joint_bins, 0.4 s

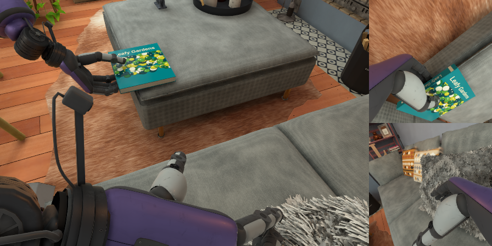R joints 51 21 -52 110 -2 -77 120, 897 -49 636, 50 60 -62, 73 -68 -7, 168, tips 26 -19 216, 37 182 218, 7 183 219, -22 184 213, -49 181 180. L joints 19 75 -57 116 -12 -48 -79, 646 662 400, 96 23 -13, 13 3 99, 42, tips 27 -48 218, 37 -117 219, 7 -116 219, -22 -117 213, -49 -120 191. Torso joints 197. Camera 795 -241 1057, 10 65 -76, 99 -13 2

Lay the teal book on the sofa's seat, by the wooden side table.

128 128 128 128 128 128 128 255 128 128 128 128 128 128 128 128 128 128 128 128 128 128 128 131 126 129 124 133 130 123 41 127 123 128 128 133 128 128 133 128 128 133 128 129 134 128 128
